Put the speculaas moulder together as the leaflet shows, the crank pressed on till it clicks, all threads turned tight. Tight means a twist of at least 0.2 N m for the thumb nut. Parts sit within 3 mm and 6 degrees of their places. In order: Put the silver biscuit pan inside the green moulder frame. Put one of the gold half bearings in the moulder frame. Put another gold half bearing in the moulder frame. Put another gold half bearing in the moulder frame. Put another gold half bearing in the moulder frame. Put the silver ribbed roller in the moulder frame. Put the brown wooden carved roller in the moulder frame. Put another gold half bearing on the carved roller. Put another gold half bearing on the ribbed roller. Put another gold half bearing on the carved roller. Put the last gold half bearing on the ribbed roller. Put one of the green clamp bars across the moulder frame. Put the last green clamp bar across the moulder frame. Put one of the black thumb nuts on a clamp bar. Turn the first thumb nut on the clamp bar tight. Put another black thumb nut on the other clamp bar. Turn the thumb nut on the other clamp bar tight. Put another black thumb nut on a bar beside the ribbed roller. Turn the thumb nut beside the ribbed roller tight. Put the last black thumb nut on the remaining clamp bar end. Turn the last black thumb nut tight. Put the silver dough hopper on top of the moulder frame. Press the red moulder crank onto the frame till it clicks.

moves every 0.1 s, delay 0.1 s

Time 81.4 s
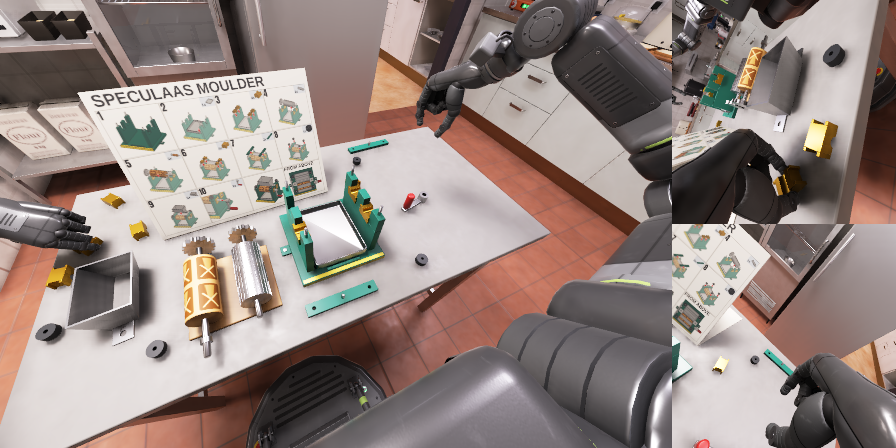C554 R554563369500600500445500583024t515520625i515573626m506544574r490540566l479540559e618541295 L368612313507594532402500521010t515470624i516436625m506456567r490460560l479460554e377556240

L501488499
L503476499m500500497r500499498l500499498
L512465500500498499500e495483491
L524462501499496498500e494481486
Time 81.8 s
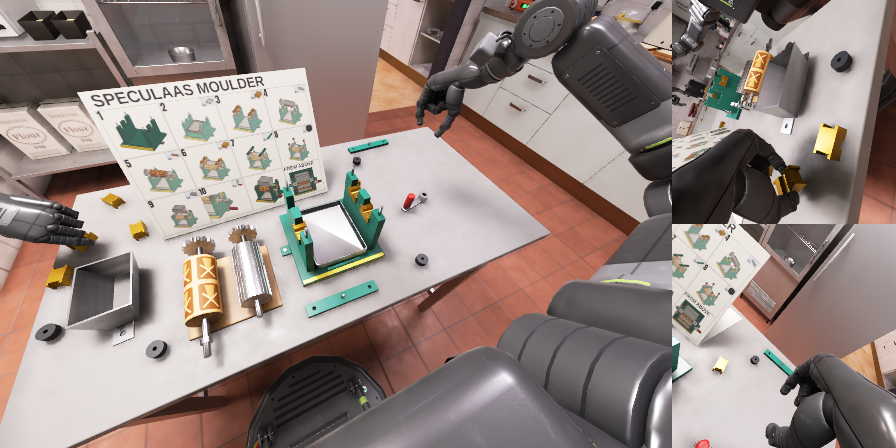C554 R554563369500600500445500583024t515520625i515573626m506544574r490540566l479540559e619541295 L369606313507594532402500521010t515470624i516436625m506456564r490459557l478460552e376554239

L539467503499494498500m500499499r500499499l500499499e493485482
L549477504499492498500e493491483
L554482505499492498500e495494487
L555484505499491497500r499498499e497494492
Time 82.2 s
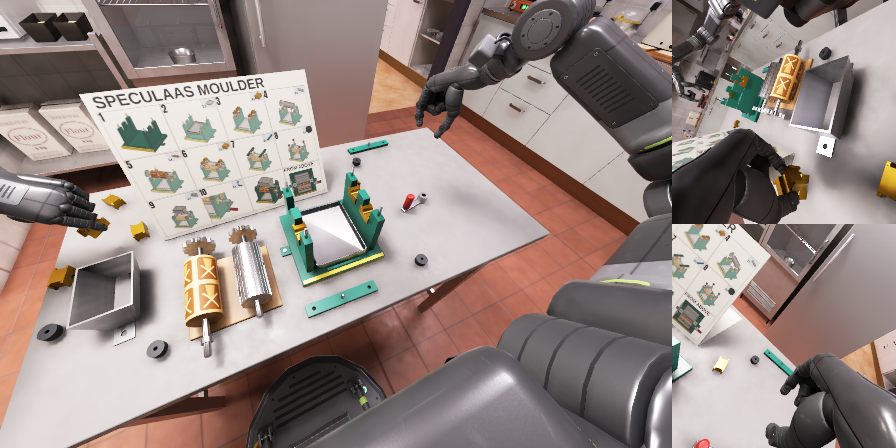C554 R554563369500600500445500583024t515520625i515573626m506544574r490540566l479540559e618541296 L385595315506595531401502512010t515470624i516436625m506455563r490458556l478458551e373549233

L556483505499491497500e498493495
L556483505499491497500e500492500
L556484505499492497500e502492505
L555483505499492497500e504490508
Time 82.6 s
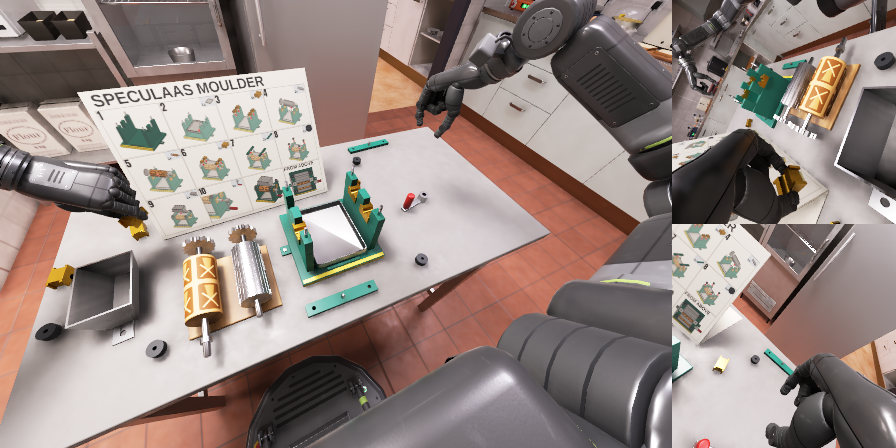C554 R554563369500600500445500583024t515520625i515573626m506544574r490540566l479540559e618541296 L408589318505595530400505500010t515470624i516436625m506455563r489457556l478458551e372546230

R500499499 L555484504498491497500e505490511
L555483505499491498500e507488514
L556483505499491498500e509486517
L555483505499492497500e511482518
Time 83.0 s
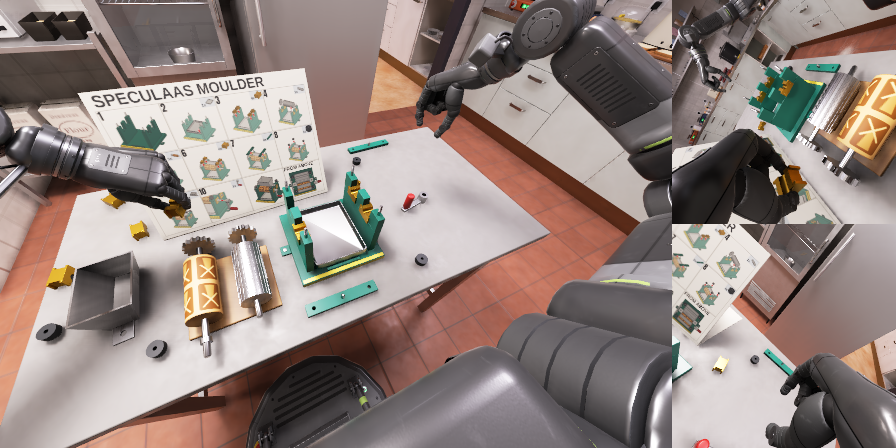C554 R554563369500600500445500583024t515520625i515573626m506544574r490540566l479540559e618541296 L430583320504596528401508487010t515470624i516436625m506455563r489457556l478458551e374541235

L554484504499492497500
L555483505499491497500
L555483504499491498500
L554483504499491498500e524474525
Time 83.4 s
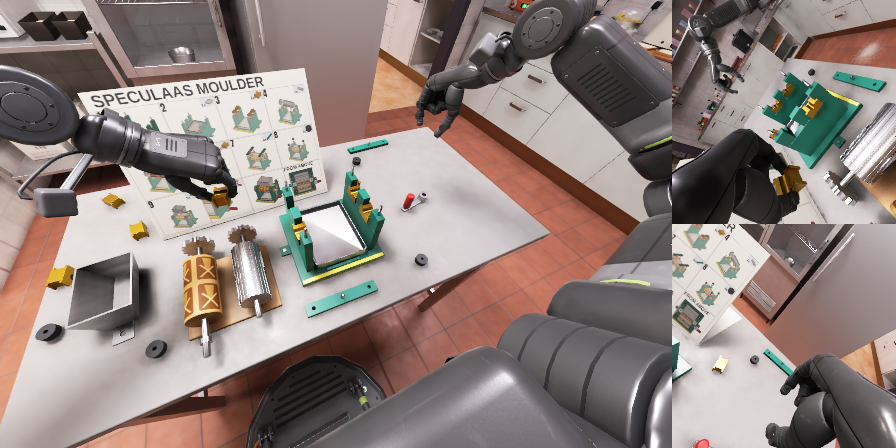C554 R554563369500600500445500583024t515520625i515573626m506544574r490540566l479540559e618541295 L452577323504596527404511475010t515470624i516436625m506455563r489457556l478458551e380533243

L554483504499492498500e528470524
L553485504499492497500e532468523
Re499498500 L547494503499493497500
L536506502499494498500
